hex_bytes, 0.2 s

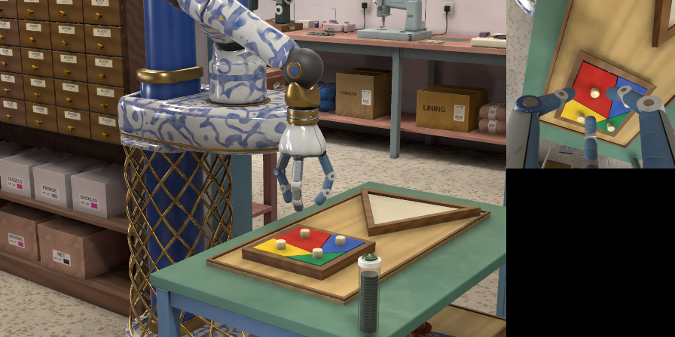R 88 475 1548, -1 100 -2, 72 -1 -70, 50, tips 0 -33 147, 29 17 147, -28 16 147. Base. Camera 578, 0 26 97, 100 1 0

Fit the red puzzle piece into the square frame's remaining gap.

8A16E061E8008008009B58008008007F17FC801800800800800800800
